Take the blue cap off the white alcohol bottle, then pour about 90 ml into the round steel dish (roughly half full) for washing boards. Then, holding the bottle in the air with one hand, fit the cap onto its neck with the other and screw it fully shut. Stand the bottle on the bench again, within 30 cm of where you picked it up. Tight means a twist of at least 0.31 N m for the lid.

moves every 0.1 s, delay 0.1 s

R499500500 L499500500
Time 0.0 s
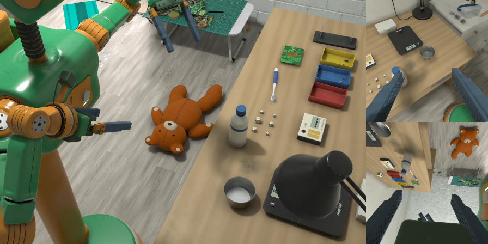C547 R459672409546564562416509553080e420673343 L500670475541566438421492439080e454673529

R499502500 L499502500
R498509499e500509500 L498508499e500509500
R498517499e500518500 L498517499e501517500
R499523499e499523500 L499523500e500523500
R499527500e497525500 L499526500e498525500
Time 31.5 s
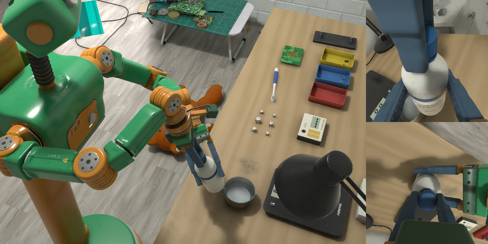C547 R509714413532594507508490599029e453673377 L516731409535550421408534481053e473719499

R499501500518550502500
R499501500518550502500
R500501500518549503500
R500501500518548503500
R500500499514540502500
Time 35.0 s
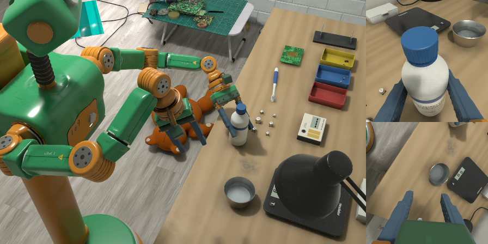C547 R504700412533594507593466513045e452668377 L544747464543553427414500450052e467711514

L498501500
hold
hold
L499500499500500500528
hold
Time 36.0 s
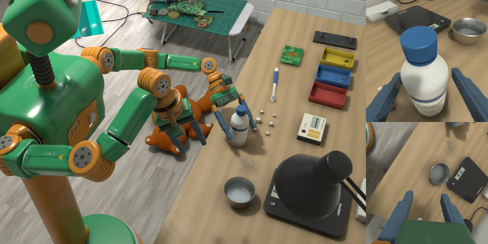C547 R504700412533594507593466513045e452668377 L544747464543553427414500450080e467712514

L489487516
L485483522
L482480525
L481479526
L484481522
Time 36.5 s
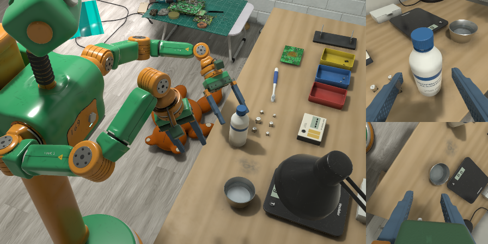C547 R504700412533594507593466513045e452668377 L538739476543553427414500449080e461706521

L486485518
L490489513
L493492509
L495495504
hold
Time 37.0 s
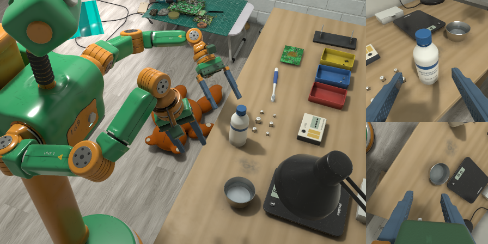C547 R504700412533594507593466513045e452668377 L533733484543553427414500449080e456702525

hold
hold
hold
hold
hold
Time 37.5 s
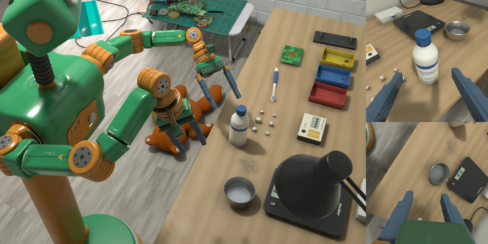C547 R504700412533594507593466513045e452668377 L532733484543553427414500449080e455703526

hold
hold
hold
hold
hold
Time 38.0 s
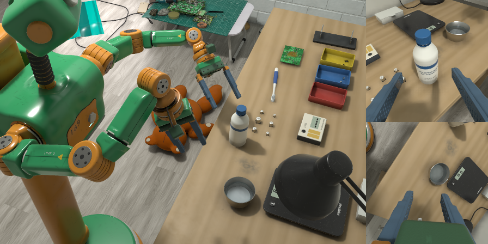C547 R504700412533594507593466513045e452668377 L532733484543553427414500449080e455703526

hold
hold
hold
hold
hold
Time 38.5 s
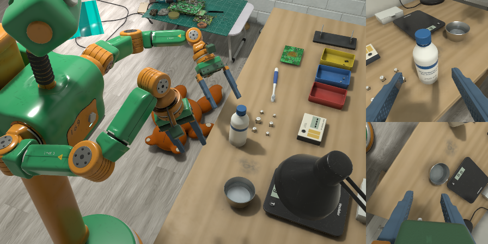C547 R504700412533594507593466513045e452668377 L532733484543553427414500449080e455703526

done
